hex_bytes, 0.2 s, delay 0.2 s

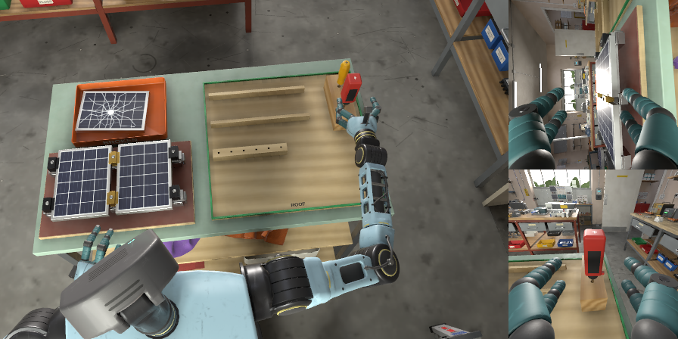R 318 1063 753, -2 27 96, 100 -2 3, 85, tips 19 -51 131, 19 50 131, -19 50 131, -19 -50 131. L -397 1120 344, 26 14 96, -3 99 -14, 79, tips 19 48 131, 19 -48 131, -19 -48 131, -19 48 131. Base. Camera 2145, 1 89 45, 100 -1 0

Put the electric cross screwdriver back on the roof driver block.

7FE7FA7F48008008003D88008008008008008008008008008008008008008008008008008004A2800800800800800800800800800800800800800800800
